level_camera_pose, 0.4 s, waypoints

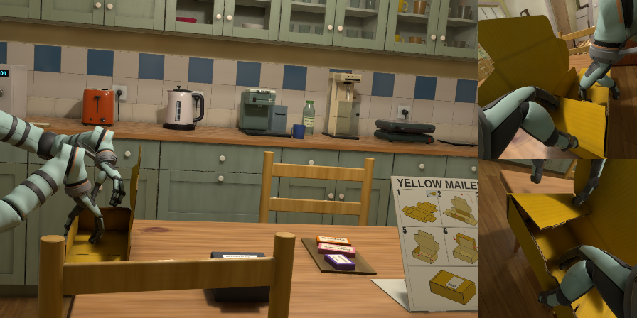R -381 434 1435, -31 94 -14, 84 34 42, 54, tips 13 8 104, 18 73 105, 4 74 105. L -352 365 1562, -20 89 -40, -87 2 48, 60, tips 13 -3 105, 18 -76 105, 3 -76 105. Base. Camera 460, 1 14 99, 100 -8 0
R405609609469594486584534542054t500500500i500500500m500500500 L412591641480589460413502548060t500500500i500500500m500500500 B500500500

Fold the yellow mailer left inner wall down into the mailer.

R404612608466593483583538541053t499502500i500502501m500501500 L412594640481596478427501568043t500485499i499510500m500506500
